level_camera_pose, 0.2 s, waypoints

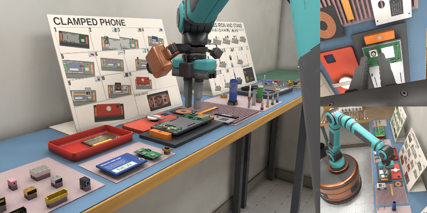R 87 189 794, -1 100 0, 76 1 -65, 18. Camera 248, 0 24 97, 100 1 0
R522547449499600500576501435018

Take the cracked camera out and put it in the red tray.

R523548449500600500576500435018
